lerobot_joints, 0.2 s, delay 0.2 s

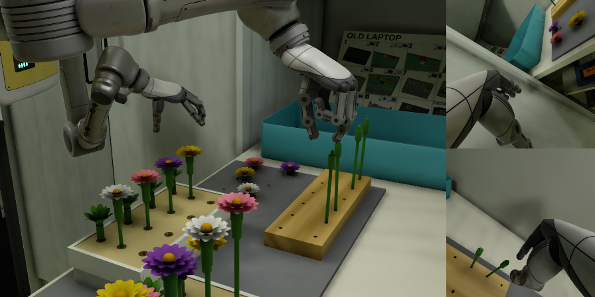R joints 79 51 -63 74 -122 77 -122, 779 -224 207, 0 0 -100, 95 -31 0, 11, tips 15 29 134, 17 67 135, 6 47 80, -11 44 71. L joints -1 7 -45 139 -51 -110 26, 396 207 71, 11 37 -92, -95 -24 -21, 104, tips 9 10 133, 25 -112 135, 6 -113 135, -11 -113 131. Torso joints 715. Base. Camera 769 -1013 459, -19 92 -34, 98 20 -1
{"right_j1.pos": 79.0, "right_j2.pos": 50.9, "right_j3.pos": -62.7, "right_j4.pos": 73.6, "right_j5.pos": -122.4, "right_j6.pos": 76.5, "right_j7.pos": -121.7, "right_grip.pos": 11, "right_thumb_x.pos": 15.1, "right_thumb_y.pos": 29.3, "right_thumb_z.pos": 133.7, "right_index_x.pos": 16.9, "right_index_y.pos": 66.9, "right_index_z.pos": 135.1, "right_middle_x.pos": 6.4, "right_middle_y.pos": 47.0, "right_middle_z.pos": 79.6, "right_ring_x.pos": -10.8, "right_ring_y.pos": 43.7, "right_ring_z.pos": 71.1, "left_j1.pos": -1.1, "left_j2.pos": 7.0, "left_j3.pos": -44.8, "left_j4.pos": 139.1, "left_j5.pos": -50.9, "left_j6.pos": -109.9, "left_j7.pos": 26.0, "left_grip.pos": 100, "left_thumb_x.pos": 8.8, "left_thumb_y.pos": 9.9, "left_thumb_z.pos": 133.1, "left_index_x.pos": 24.9, "left_index_y.pos": -112.4, "left_index_z.pos": 134.9, "left_middle_x.pos": 6.5, "left_middle_y.pos": -112.6, "left_middle_z.pos": 135.3, "left_ring_x.pos": -11.3, "left_ring_y.pos": -113.3, "left_ring_z.pos": 131.3, "t1.pos": 714.6, "forward.pos": 0.0, "left.pos": 0.0, "turn_left.pos": 0.0}

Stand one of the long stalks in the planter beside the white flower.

{"right_j1.pos": 78.8, "right_j2.pos": 48.8, "right_j3.pos": -63.2, "right_j4.pos": 70.9, "right_j5.pos": -123.6, "right_j6.pos": 74.8, "right_j7.pos": -121.8, "right_grip.pos": 9, "right_thumb_x.pos": 16.0, "right_thumb_y.pos": 32.0, "right_thumb_z.pos": 134.4, "right_index_x.pos": 16.7, "right_index_y.pos": 69.8, "right_index_z.pos": 135.6, "right_middle_x.pos": 6.8, "right_middle_y.pos": 46.9, "right_middle_z.pos": 79.9, "right_ring_x.pos": -10.8, "right_ring_y.pos": 43.7, "right_ring_z.pos": 70.6, "left_j1.pos": -1.1, "left_j2.pos": 7.0, "left_j3.pos": -44.7, "left_j4.pos": 139.1, "left_j5.pos": -50.9, "left_j6.pos": -109.9, "left_j7.pos": 26.0, "left_grip.pos": 100, "left_thumb_x.pos": 8.8, "left_thumb_y.pos": 9.9, "left_thumb_z.pos": 133.1, "left_index_x.pos": 24.9, "left_index_y.pos": -112.4, "left_index_z.pos": 134.9, "left_middle_x.pos": 6.5, "left_middle_y.pos": -112.6, "left_middle_z.pos": 135.3, "left_ring_x.pos": -11.3, "left_ring_y.pos": -113.3, "left_ring_z.pos": 131.3, "t1.pos": 714.6, "forward.pos": -0.1, "left.pos": 0.0, "turn_left.pos": 0.0}
